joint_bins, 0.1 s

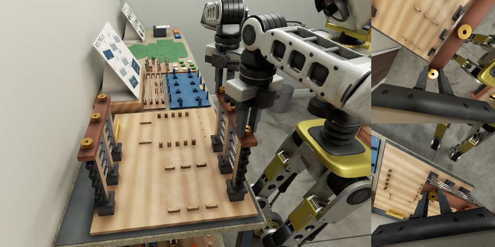R joints 103 22 -78 107 -72 102 -131, 351 -36 1101, -1 0 -100, -64 77 0, 24. L joints 116 48 -91 119 -67 97 3, 350 166 1100, 1 0 -100, -93 -36 -1, 24. Torso joints 420. Base. Camera 538 584 1419, -10 -82 -57, -99 12 -1

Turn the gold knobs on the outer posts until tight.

129 129 127 128 129 126 147 37 126 128 131 129 127 129 110 35 128 128 128 128
